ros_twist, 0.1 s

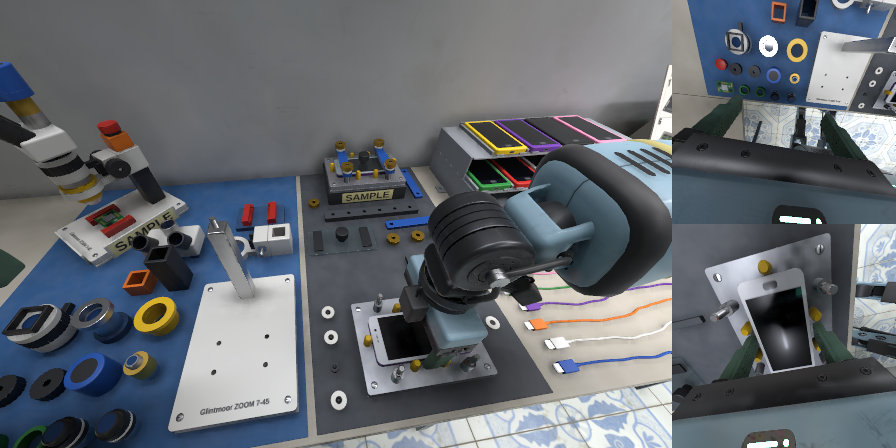R 374 -135 29, 0 1 -100, -99 -11 0, 78. L 335 300 264, 1 1 -100, 0 -100 -1, 110. Base. Camera 223 -2 414, 71 -2 -71, -3 -100 0

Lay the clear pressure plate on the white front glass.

right_twist: {linear: {x: 0.020, y: 0.009, z: 0.060}, angular: {x: 0.00, y: 0.00, z: 0.00}}
right_gripper: {position: 0.075}
left_twist: {linear: {x: 0.000, y: 0.000, z: 0.000}, angular: {x: 0.00, y: 0.00, z: 0.00}}
left_gripper: {position: 0.110}
cmd_vel: {linear: {x: 0.000, y: 0.000}, angular: {z: 0.00}}
